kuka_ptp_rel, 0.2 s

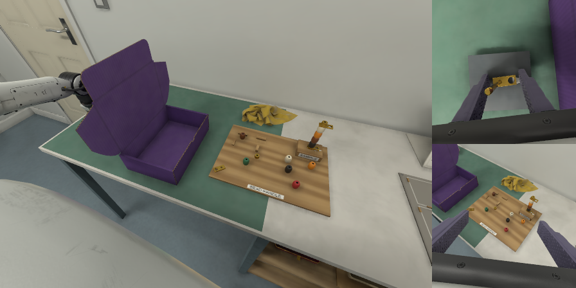R joints 72 62 -20 134 -82 89 35, 397 -168 428, 57 52 -64, 61 -78 -9, 128. L joints 64 82 -81 72 -88 52 -1, 474 631 50, 34 6 -94, 17 -99 0, 54. Torso joints 386. Base. Head 27 47. Camera 141 36 554, 61 31 -73, 45 -89 0

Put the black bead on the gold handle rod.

L: PTP_REL {A1 1.10, A2 0.80, A3 0.88, A4 1.01, A5 -0.58, A6 1.94, A7 0.39}
